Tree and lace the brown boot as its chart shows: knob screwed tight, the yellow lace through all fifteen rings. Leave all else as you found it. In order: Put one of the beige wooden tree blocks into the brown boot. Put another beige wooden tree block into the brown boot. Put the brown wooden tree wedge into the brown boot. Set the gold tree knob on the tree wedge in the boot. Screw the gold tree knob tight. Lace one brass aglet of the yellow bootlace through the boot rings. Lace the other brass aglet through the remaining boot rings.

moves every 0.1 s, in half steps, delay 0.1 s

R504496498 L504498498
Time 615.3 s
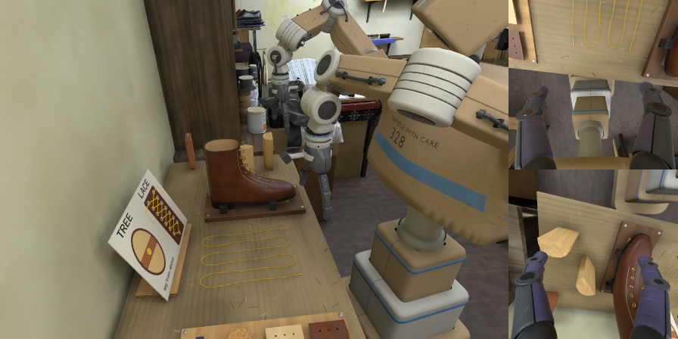C531 R522603500500600500525500403126t500426646i500574647e567518528 L535611397500600500475500597126t500575646i500426647e566533353

R503494500 L504494498
R503484500e498486496 L504484498e501488506
R504472498e498470496 L504472498e501476506
R504460498e498458496 L504462498e501464506
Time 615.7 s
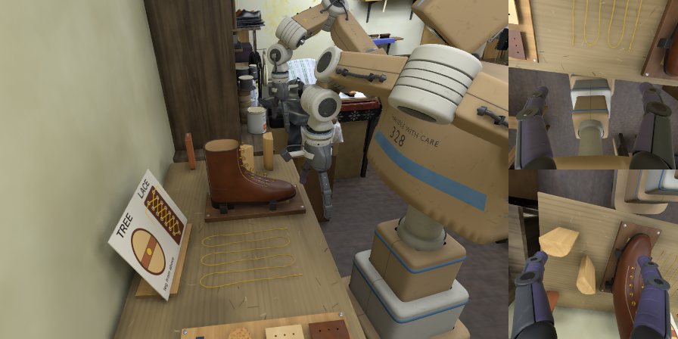C531 R522601500500600500525500403126t500426646i500574647e568517527 L535609397500600500475500597126t500575646i500426647e566532353

R504496498e493498500 L504498498e499500504
Re496520499 Le499518504
hold
hold
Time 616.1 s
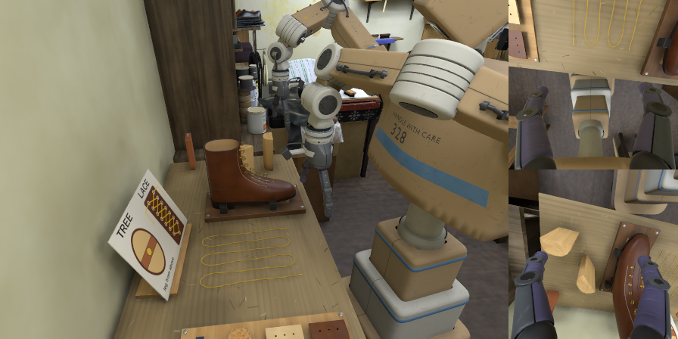C531 R522601500500600500525500403126t500426646i500574647e568515527 L535609397500600500475500597126t500575646i500426647e566531353

hold
R504496501t500501500i500499500 L505496496500498500500
R512488511498504503500t500512500i500488500 L505490489500486500500
R524478522495506506500e545504527 L508482481500472500500e506482485
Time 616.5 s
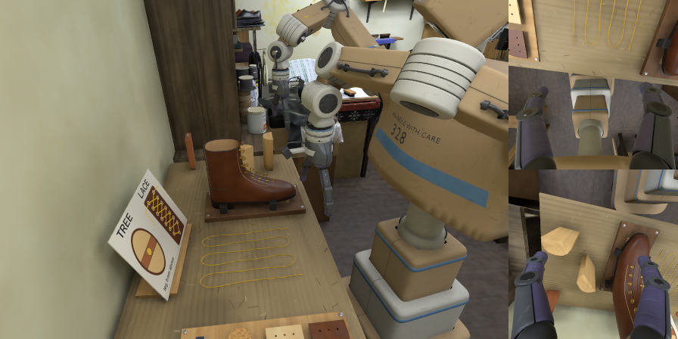C531 R522600501500600500525500403126t500426646i500573647e568515527 L535608396500600500473500596126t500575646i500426647e566530353

R539464531488508513500t500511500i500489500e582514547 L513476472500460500500e512470477
R553452533479508519500t500503500i500501500e614528557 L516476464500452500500e512470469
R559454530475510524500t500507502i500485502e630536549 L517478463500448500500e513472465
R557466526475514524500t500499500i500497500e629548536 L516486460500450500500e515474466
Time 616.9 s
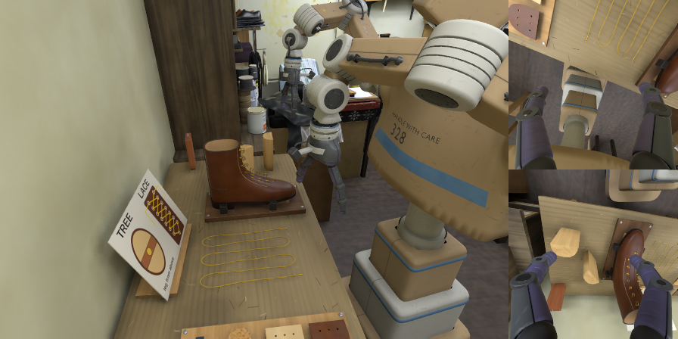C531 R530592507487598488519490402107t500439647i500563647e586519537 L537603390500600500444500583126t500575646i500426647e568525347

R557474526475518521500t500500499i500498499 L513492458500452500500e515478466
R556476525474518523500t500500498i500503498 L513494458500450500500e516478467
R553496516466522523500t500511501i500484500 L518494451500442500500e515482459
R548532498450526521500t500502500i500500499 L524496436500426500500e518484444
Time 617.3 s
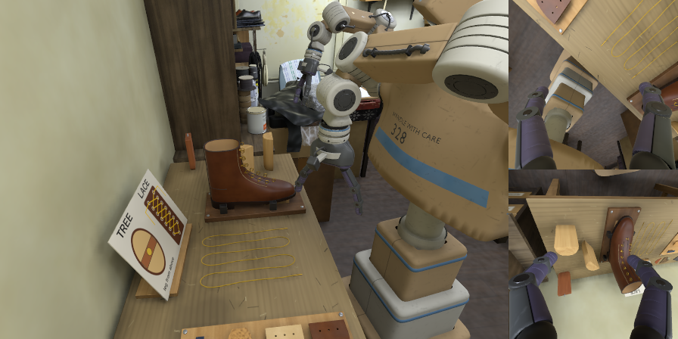C531 R541587513467590471510473404100t500441646i500558647e615532543 L540602381500600500418500557126t500575646i500426647e572520339

R533560472437526519500 L526496425500414500500e517494431
R502574435430518511500i500509499 L527498418501408498500e521496429
R473574404429510503500e502610501 L526500415501404498500e529494429
R455562389440502494500e456576520 L525500417500404497500e529500432
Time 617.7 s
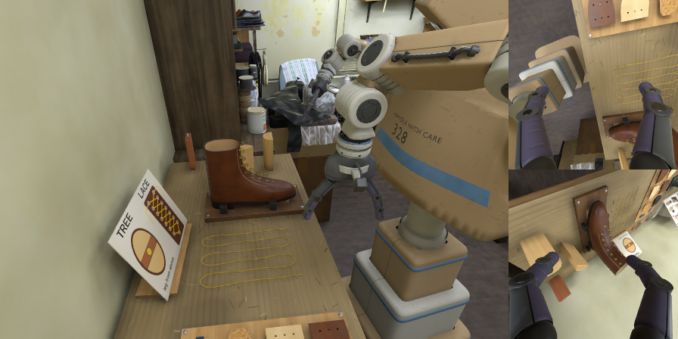C531 R544600503451564441501432426098t500442646i500557646e635560541 L545602365499600501400499495126t500575646i500426647e576517324

R446550380454492485500e409552538 L527504421498402499500e533498440
R444536376476482475500e356520549 L525516427498402499500e529504447
R448526381499476470500e315486545 L522526439500408500500e518518451
R453520390526470467500e280452522 L517536453501414498500e506528460
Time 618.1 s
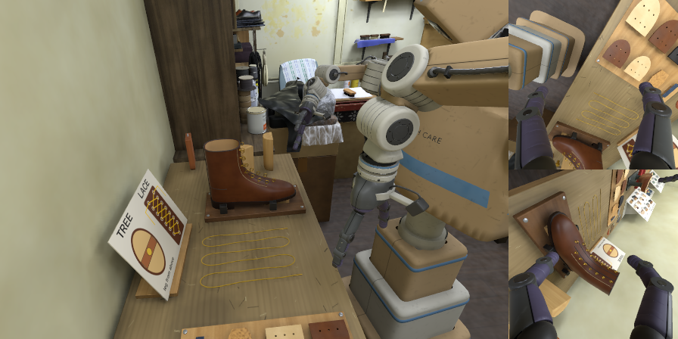C531 R532610476465550421496415448099t500442646i500558647e617572548 L550604349499600500429500430126t500575646i500426647e583518309

R462516406548468468500 L514542463501424498500
R478516425561472473500 L511540474500436500500
R493518441572478478500e295410402 L511538481500446500500
R506520465575484488500e333406375 L509526487500464500500
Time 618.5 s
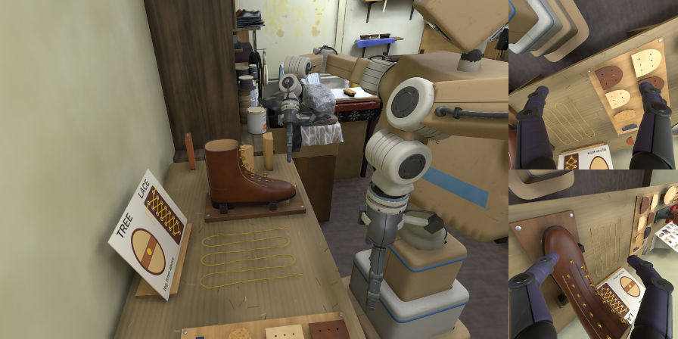C531 R526616458496581441493441419099t500442646i500558646e568559545 L552614342500600500476500403126t500575646i500426647e584524301

R508518481574486496500e369410357 L506516492500478500500
R510514490563490501500e407422362 L505506496
R510510497548494505500e446434383 L503500500500498500500
R507504500531496505500e474448417
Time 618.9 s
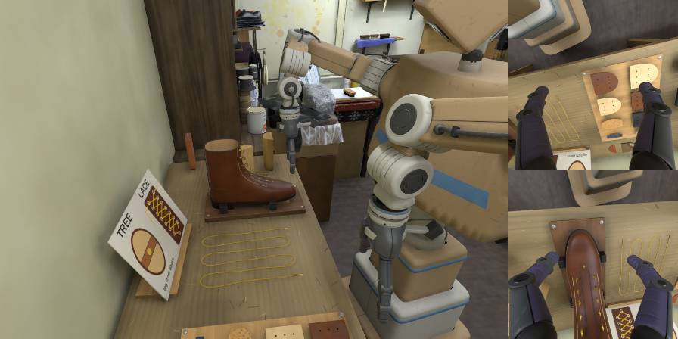C531 R527620455502599487499487401099t500442646i500558646e539540518 L553617340500600500490500401126t500575646i500426647e583527300

R504502501518498503500
R504500501509500501500
hold
hold
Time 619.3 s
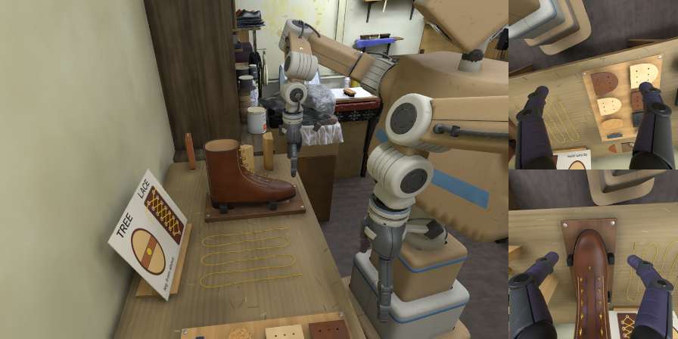C531 R527621456499600500500500400099t500442646i500558646e535533505 L553617340500600500490500401126t500575646i500426647e583527300

hold
hold
L506496499
R506496499
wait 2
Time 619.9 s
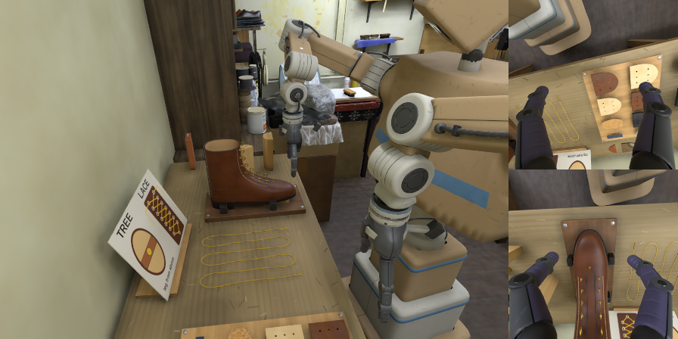C531 R528621456499600500500500400099t500442646i500558646e535532505 L553617340500600500490500401126t500575646i500426647e583527299

hold
R502494501 L502494501
R503484500e493504503 L503484500e494504495
R503472500e490504503 L503472500e491502491
R503462500e490494503 L503462500e490494493
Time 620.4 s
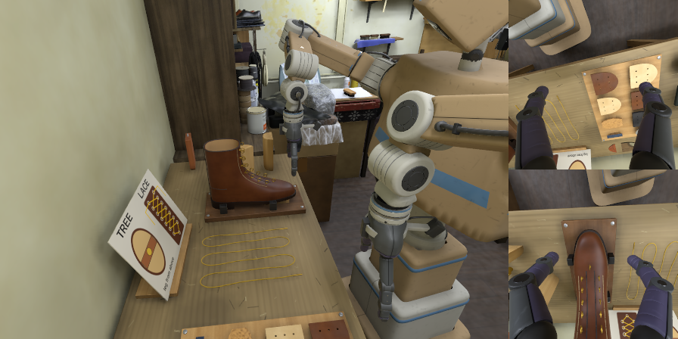C531 R528619456499600500500500400099t500442646i500558646e535533506 L553616340500600500490500401126t500575646i500426647e583527299

R503452500e493484503 L503452500e492484494
R503446500e494478501 L504446501e492476497
R503448500e496472499 L504448501e494474498
R503456500e497468498 L502458501e493474500
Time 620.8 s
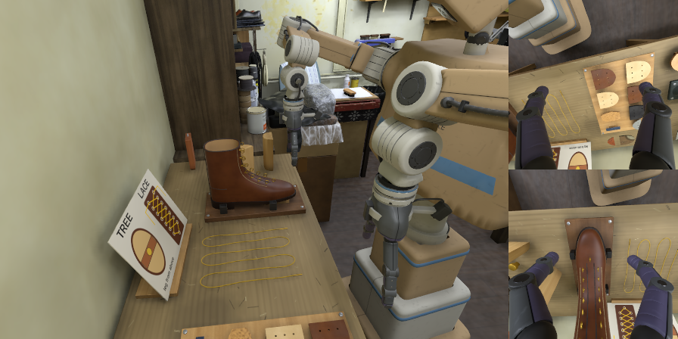C531 R528610456499600500500500400099t500442646i500558646e534529507 L553606340500600500490500401126t500575646i500426647e582524297

R504460501e497466498 L502462501e493476500
R503454500e500460497 L502454501e494472501
R503458500e500462497 L503458500e497470500
R503462500e500464497 L503462500e497468500
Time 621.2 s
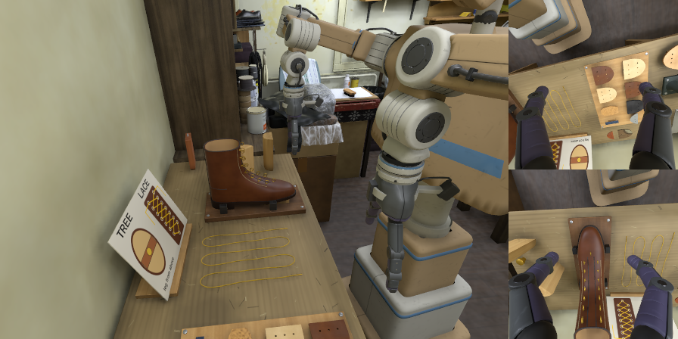C531 R528600456499600500500500400099t500442646i500558646e534521507 L553597340500600500490500401126t500575646i500426647e581518297

R503462500e498464499 L503462500e496468502
R503458500e498462499 L503458500e498462503
R503456500e498460499 L503456500e499460502
R504460501e498462499 L504460501e499462502
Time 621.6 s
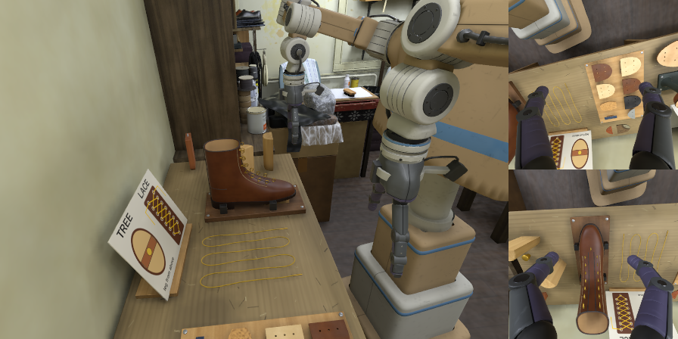C531 R528592456499600500500500400099t500442646i500558646e534513507 L553588340500600500490500401126t500575646i500426647e581510297

R503458500e498462499 L504458501e498462503
R502462501e498462499 L503462500e496464502
R503474500e497470498 L503474500e494472501
R503486500
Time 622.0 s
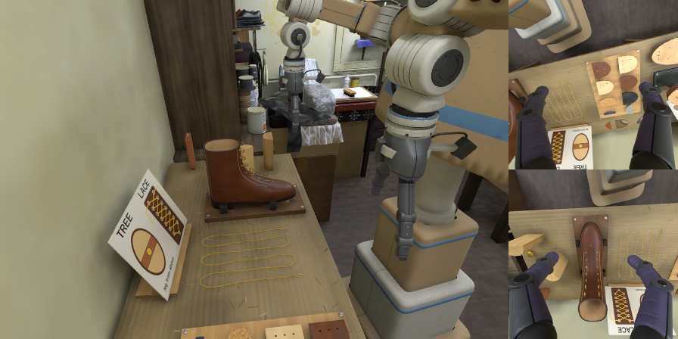C531 R528583456500600500500500400099t500442646i500558646e534504507 L553580340500600500490500401126t500575646i500426647e581501297

L503494500
hold
hold
hold
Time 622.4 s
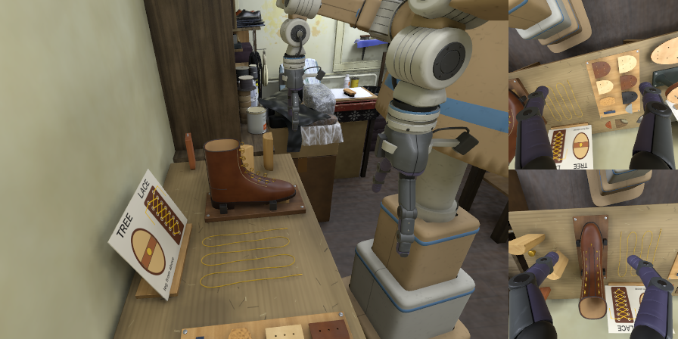C531 R528582456500600500500500400099t500442646i500558646e533502507 L553578340500600500490500401126t500575646i500426647e581499297

hold
B500495500
B499486500
B499475501
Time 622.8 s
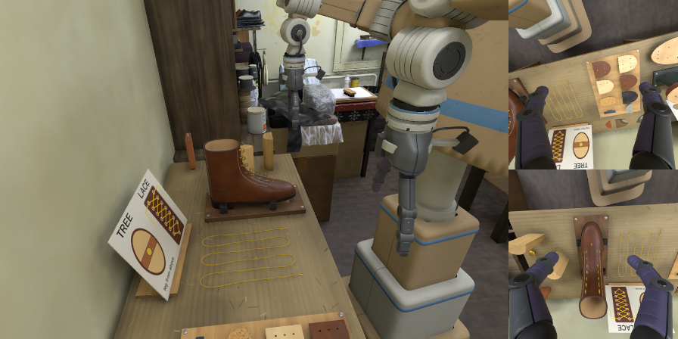C531 R527582457499600501500501400099t500442646i500558646e533502507 L553579341500600501490501401126t500575646i500426647e581499297

B499464501
B498454501
B497448501
B497442501
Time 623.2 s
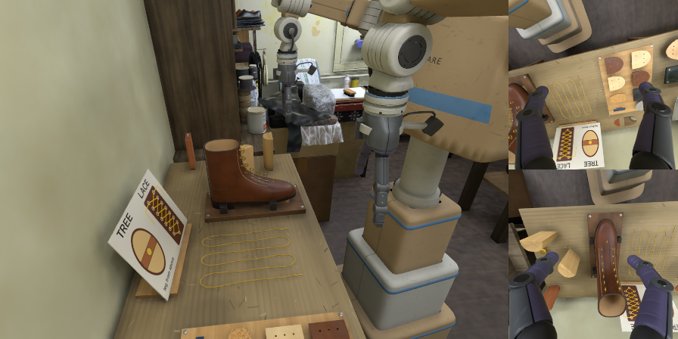C531 R523582474500600500501500400099t500442646i500558646e530502522 L549578358500600500490500400126t500575646i500426647e577499312

B498439501
B498438501
B497442501
B497445501
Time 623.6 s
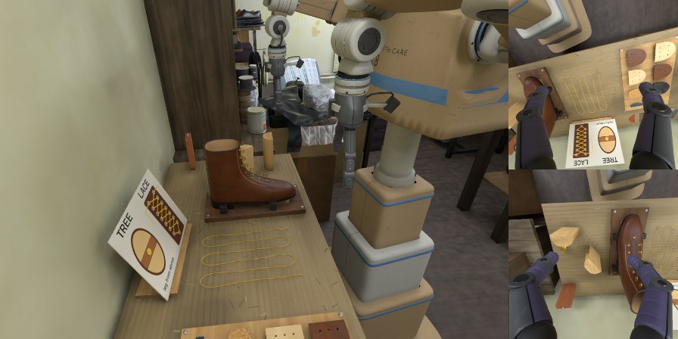C531 R518582499500600500501500400099t500442646i500558646e524502547 L544578384500600500490500400126t500575646i500426647e573499337

B498452501
L504498498 B499462501
B499471501
B499483500
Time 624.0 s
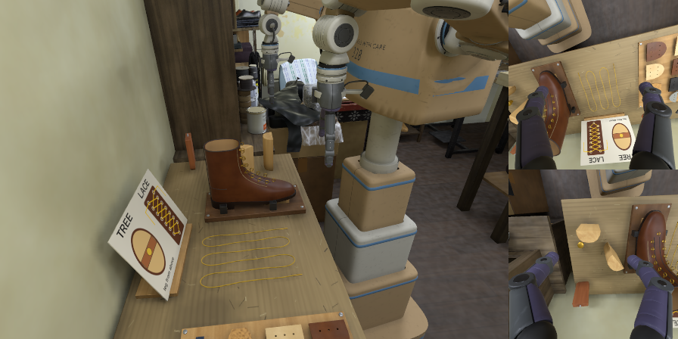C531 R513582518500600500501500400099t500442646i500558646e519502567 L540578403500600500491500400126t500575646i500426647e569499357

hold
hold
hold
hold
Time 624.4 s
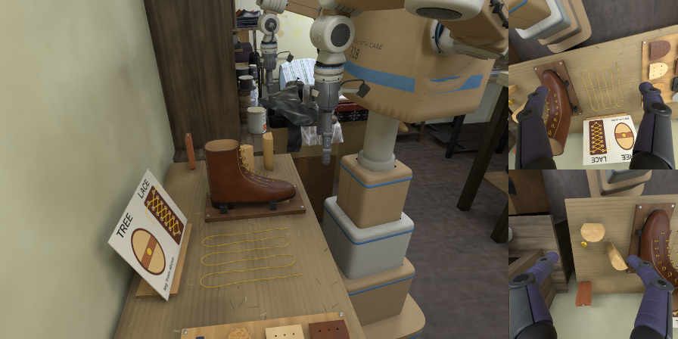C531 R513582520499600500501500400099t500442646i500558646e518502571 L540578405500600500491500400126t500575646i500426647e568500361

hold
R502522504e498502496
R500550503e495506494 L503498500
R502578501e489516487 L504498498
